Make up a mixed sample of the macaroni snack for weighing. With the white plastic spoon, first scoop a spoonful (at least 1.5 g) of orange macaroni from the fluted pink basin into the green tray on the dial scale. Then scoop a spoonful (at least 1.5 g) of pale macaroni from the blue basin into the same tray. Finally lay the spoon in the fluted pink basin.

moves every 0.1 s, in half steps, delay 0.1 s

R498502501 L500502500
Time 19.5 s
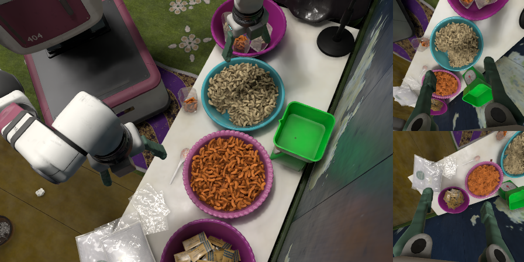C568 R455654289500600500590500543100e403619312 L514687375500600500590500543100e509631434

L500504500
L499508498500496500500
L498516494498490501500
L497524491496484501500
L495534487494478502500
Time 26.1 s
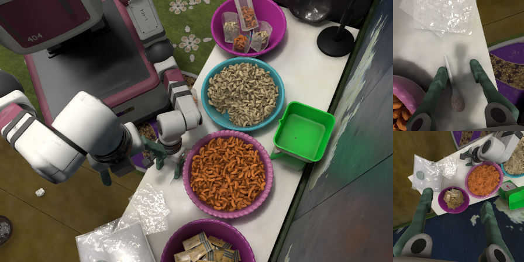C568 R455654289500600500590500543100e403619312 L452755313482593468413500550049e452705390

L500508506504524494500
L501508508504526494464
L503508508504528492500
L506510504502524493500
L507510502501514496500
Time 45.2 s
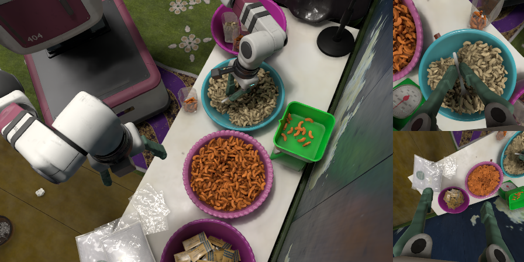C568 R455654289500600500590500543100e403619312 L504730364471595488450495586005e497678425

L518450474499482498500
L522440467502478499500
L528440460502478499500
L535448449500480500500
L540456441499482498500
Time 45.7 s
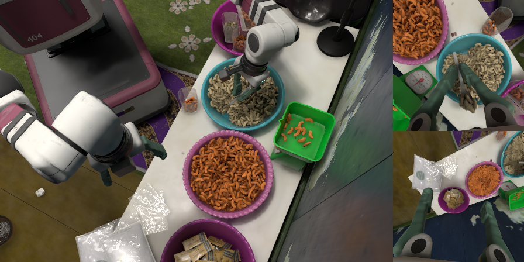C568 R455654289500600500590500543100e403619312 L510715355474595484435495576005e503672420

L544468435499484498500
L547476432499486498500
L547482430499490498500
L549486429501490497500
L548490427499492498500
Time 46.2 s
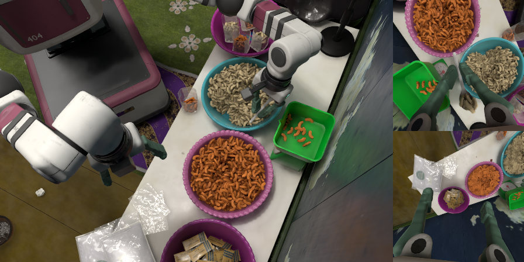C568 R455654289500600500590500543100e403619312 L522707337476595481426495567005e506668400

L548492427497492497500
L547492432495492498500
L543488437489492498500
L537486448478492499500
L531486461470492500500
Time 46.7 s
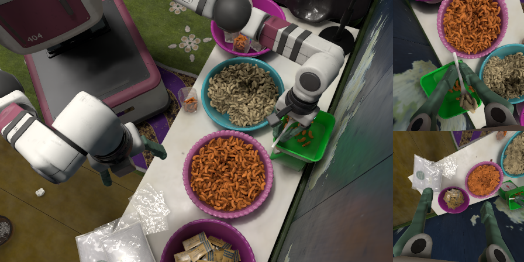C568 R455654289500600500590500543100e403619312 L534703319477594474421498561005e506655377

L523486475464492500500
L515486488464494500500
L509486497462494501500
L506486500462494501500
L503486503463496503500
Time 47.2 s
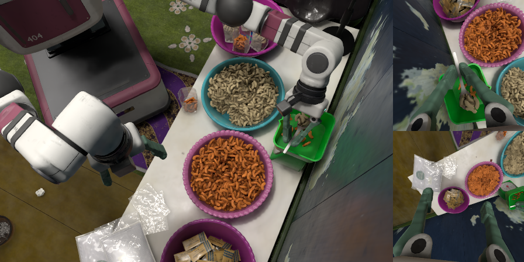C568 R455654289500600500590500543100e403619312 L538699314479580444417516554005e507659384

L502486506463496503500
L505488507462494501500
L505488507464494500500
L505490507465494502500
L505490509463494503500
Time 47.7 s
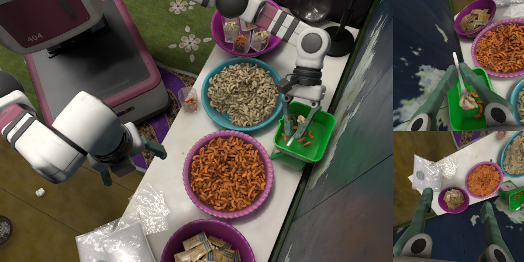C568 R455654289500600500590500543100e403619312 L539694316482556420415531542005e506668399

L505492509463494503500
L505494509463492503500
L506494511463490503500
L507494512465490504500
L507496512465490504500
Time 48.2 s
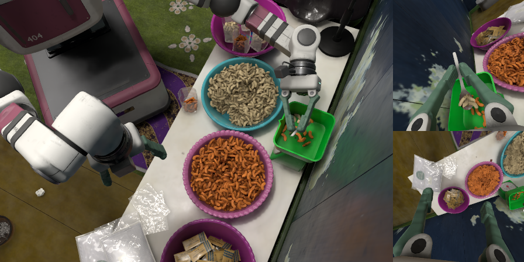C568 R455654289500600500590500543100e403619312 L541692319487525404411540523005e501677407

L506498511465488504500
L507500512466488506500
L507500512464488507500
L507500514464486507500
L507498514467486508500
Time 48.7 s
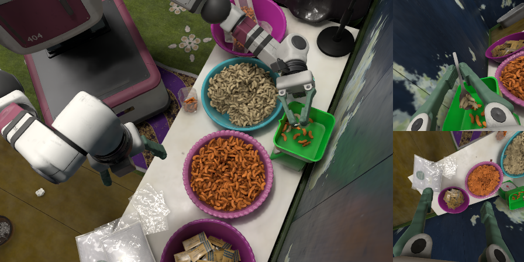C568 R455654289500600500590500543100e403619312 L543691322497493400408539500005e494685409

L505494515466488506500
L506490517465490504500
L504484518465492504500
L504478518465492504500
L502470518465494504500
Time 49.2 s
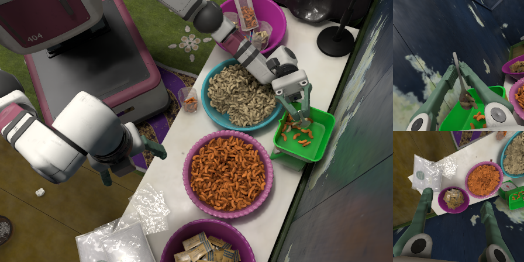C568 R455654289500600500590500543100e403619312 L544687327508462408407531479005e489690405

L502464518465496504500
L502460518467498502500
L502462516468500501500
L500470513475500501500
L501482508483498500500
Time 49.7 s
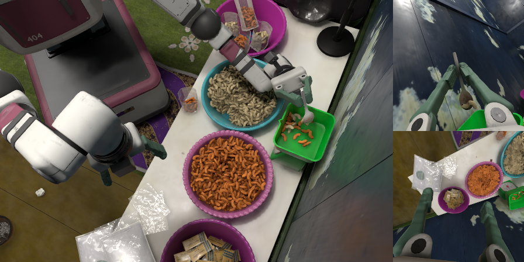C568 R455654289500600500590500543100e403619312 L544677332511436424407521469005e487691400

hold
L500500500498500501500
hold
hold
hold
